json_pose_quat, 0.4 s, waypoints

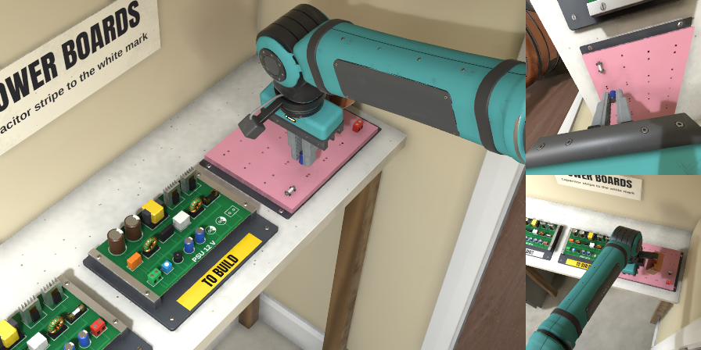R 716 -87 38, 2 -16 -99, 99 14 0, 11. Camera 173 539 873, 48 -48 -73, -68 -73 3
{"arm": {"position": [0.716, -0.087, 0.038], "rotation": [0.062, 0.654, 0.752, -0.054], "gripper": 0.011}}

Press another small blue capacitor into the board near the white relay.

{"arm": {"position": [0.715, 0.035, 0.045], "rotation": [0.061, 0.654, 0.752, -0.051], "gripper": 0.000}}
